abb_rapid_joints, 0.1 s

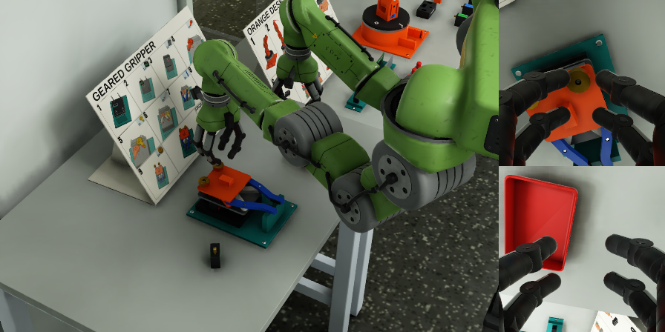R joints 10 -6 63 59 112 158 88, 510 -276 983, 0 0 -100, 97 23 0, 39, tips 18 -28 147, 18 27 147, -18 27 147, -18 -27 147. L joints -27 34 49 12 141 116 -125, 593 -60 969, 0 0 -100, -40 -92 0, 20, tips 18 18 147, 18 -18 146, -18 -18 146, -18 18 146. Torso joints 775. Base. Camera -109 1068 2130, 36 -65 -67, -88 -48 0
T_ROB_R: MoveAbsJ [10.4,-5.5,62.9,58.8,111.8,157.6,88.0], vmax, fine, tool0;
T_ROB_R: g_MoveTo 39.2;
T_ROB_R: Set_thumb [18.4,-27.7,146.6];
T_ROB_R: Set_index [18.4,27.5,146.9];
T_ROB_R: Set_middle [-18.4,27.5,146.9];
T_ROB_R: Set_ring [-18.4,-27.4,146.9];
T_ROB_L: MoveAbsJ [-26.7,33.6,48.8,12.1,141.2,116.1,-125.3], vmax, fine, tool0;
T_ROB_L: g_MoveTo 19.9;
T_ROB_L: Set_thumb [18.4,18.2,146.6];
T_ROB_L: Set_index [18.4,-17.7,146.4];
T_ROB_L: Set_middle [-18.4,-17.7,146.4];
T_ROB_L: Set_ring [-18.4,17.7,146.4];
Set_torso [774.9];
Set_base [0.0,0.0,0.0];

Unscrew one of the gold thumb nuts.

T_ROB_R: g_MoveTo 39.5;
T_ROB_R: Set_thumb [18.4,-27.6,146.8];
T_ROB_R: Set_index [18.4,27.8,147.0];
T_ROB_R: Set_middle [-18.4,27.8,147.0];
T_ROB_R: Set_ring [-18.4,-27.8,147.0];
T_ROB_L: MoveAbsJ [-26.3,34.9,49.2,8.2,143.4,112.4,-150.2], vmax, fine, tool0;
T_ROB_L: g_MoveTo 20.2;
T_ROB_L: Set_index [18.4,-18.0,146.5];
T_ROB_L: Set_middle [-18.4,-18.0,146.5];
T_ROB_L: Set_ring [-18.4,18.0,146.5];
